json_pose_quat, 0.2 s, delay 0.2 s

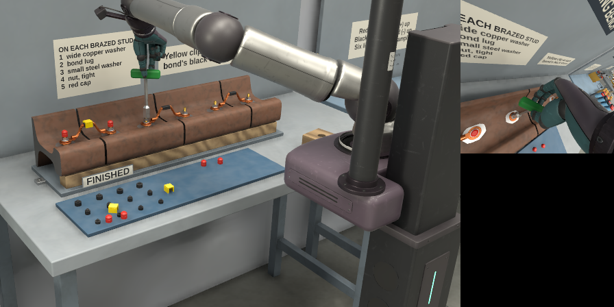R 686 188 1048, 0 0 -100, 70 -72 0, 14, tips 13 33 123, 23 61 125, 5 62 125, -10 43 56, -22 42 51. Base. Camera -711 1003 1539, 71 -57 -41, -61 -79 4
{"arm": {"position": [0.686, 0.188, 1.048], "rotation": [0.002, 0.926, 0.377, -0.001], "gripper": 0.014, "thumb": [0.013, 0.033, 0.123], "index": [0.023, 0.061, 0.125], "middle": [0.005, 0.062, 0.125], "ring": [-0.010, 0.043, 0.056], "little": [-0.022, 0.042, 0.051]}, "base": [0.000, 0.000, 0.000]}

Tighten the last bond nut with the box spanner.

{"arm": {"position": [0.684, 0.189, 1.051], "rotation": [0.000, 0.700, 0.714, -0.003], "gripper": 0.000, "thumb": [0.017, 0.063, 0.110], "index": [0.021, 0.045, 0.118], "middle": [0.006, 0.046, 0.118]}}
